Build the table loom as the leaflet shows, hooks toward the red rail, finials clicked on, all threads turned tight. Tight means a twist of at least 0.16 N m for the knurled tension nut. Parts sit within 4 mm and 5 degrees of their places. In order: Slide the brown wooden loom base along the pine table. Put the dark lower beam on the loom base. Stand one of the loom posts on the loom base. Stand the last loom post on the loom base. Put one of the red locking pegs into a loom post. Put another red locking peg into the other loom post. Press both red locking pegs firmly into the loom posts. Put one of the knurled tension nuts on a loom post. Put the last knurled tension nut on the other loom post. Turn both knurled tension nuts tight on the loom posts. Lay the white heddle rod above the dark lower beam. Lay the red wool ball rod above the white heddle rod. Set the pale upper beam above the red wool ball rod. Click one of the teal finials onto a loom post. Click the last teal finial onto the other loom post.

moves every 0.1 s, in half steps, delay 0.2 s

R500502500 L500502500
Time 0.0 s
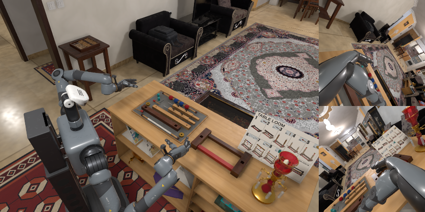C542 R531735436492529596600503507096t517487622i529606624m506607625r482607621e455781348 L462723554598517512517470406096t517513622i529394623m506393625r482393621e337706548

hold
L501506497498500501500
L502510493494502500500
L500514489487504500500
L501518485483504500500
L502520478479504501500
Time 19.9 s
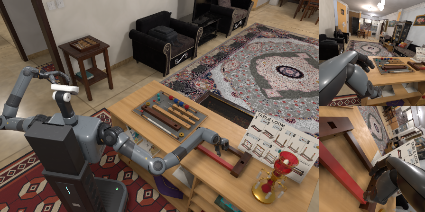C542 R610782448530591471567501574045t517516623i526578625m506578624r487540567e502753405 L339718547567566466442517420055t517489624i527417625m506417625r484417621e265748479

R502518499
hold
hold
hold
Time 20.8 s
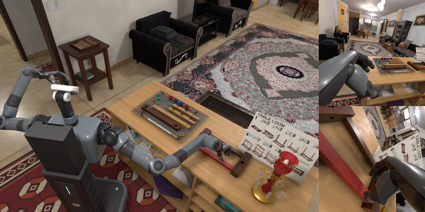C542 R612792446532590470568500574045t517516623i526578625m506578624r487540567e500757406 L339718547567566466442517420055t517489624i527417625m506417625r484417621e265747479

R500536500t500509500i499492500m500492500
R500532500t500512500i499488500m500488500
R500520500t500511500i499488500m500488500
Rt500502500i500499500m500499500
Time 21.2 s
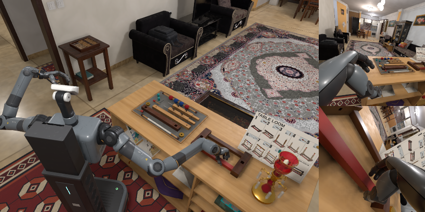C542 R612800446532590470568500573035t517521623i526573625m506573625r487540567e499760406 L339718547567566466442517420055t517489624i527417625m506417625r484417621e265747479

R500504500t501510497i500498499m500497498r500500498
Rt502521493i500493497m500493496r500500497
R500504500t503526491i499489496m500489495
Rt503524492i499489497r500500497
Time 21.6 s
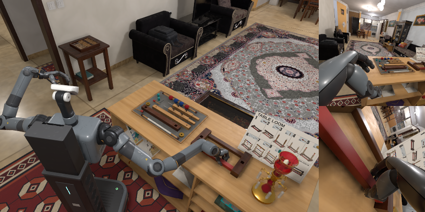C542 R612802446532590470568500573026t517526623i525568625m506568624r487540566e499761406 L339718547567566466442517420055t517489624i527417625m506417625r484417621e265747479

Rt503526491i499486496m500486495r500500497
hold
Rr500500497
hold
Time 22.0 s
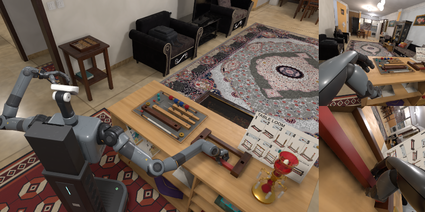C542 R612802446532590470568500573024t517527623i525568624m506568624r487540562e499761406 L339718547567566466442517420055t517489624i527417625m506417625r484417621e265747479

hold
Rr500501498
R501504502
hold
Rr500501498
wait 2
R495502498500506500500
R485502495500512500500
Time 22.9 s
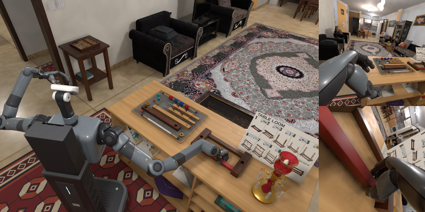C542 R612802446532590470568500573024t516527623i525567624m506568624r487542557e499761407 L339718547567566466442517420055t517489624i527417625m506417625r484417621e265747479

R478500491500518500500
R470500488500520500500
R467500486500522500500
R467500486500524500500
